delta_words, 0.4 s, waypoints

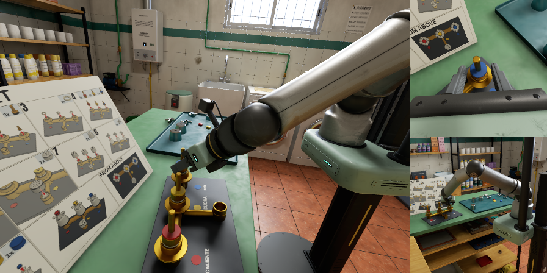R -32 258 421, -59 68 44, 60 0 80, 45. Base. Camera 1210, 3 39 92, 100 -8 0

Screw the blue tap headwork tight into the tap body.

R left 3 down 5 away 3 tipnear 7 ccw 11 tipright 23 B500500500
